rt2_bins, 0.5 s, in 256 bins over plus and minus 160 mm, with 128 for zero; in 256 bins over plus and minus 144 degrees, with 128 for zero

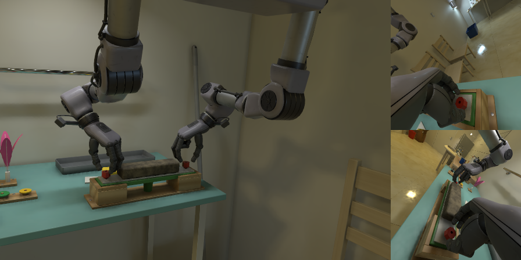R 414 -142 107, 6 4 -100, 27 96 6, 32, tips 15 23 124, 23 70 125, 5 70 125, -11 40 65, -27 37 59. L 417 141 104, -1 -8 -100, 81 59 -6, 32, tips 14 -23 124, 23 -70 125, 5 -70 125, -11 -41 65, -27 -38 59. Base. Camera -504 426 431, 82 -53 -20, -53 -84 7

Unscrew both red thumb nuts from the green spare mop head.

0 127 128 119 128 128 100 172 128 128 128 128 128 128 128 128 128 128 128 129 128 128 128 129 128 119 128 128 100 170 128 128 128 128 128 128 128 128 128 128 128 128 128 128 128 128 128 128
